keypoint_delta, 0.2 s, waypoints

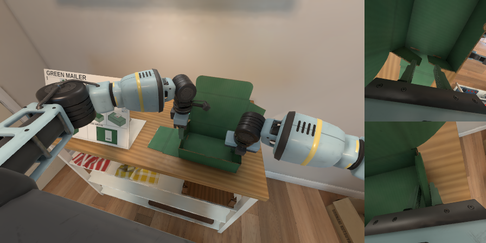R 227 501 344, 13 95 27, 95 -4 -31, 23. L 2 449 404, -1 100 0, -19 0 -98, 45. Base. Head 15 44. Camera 531, 0 69 72, 100 0 0

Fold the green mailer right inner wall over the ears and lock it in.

R499497503505501497496501500 L500502501499501497501501506 B500500500
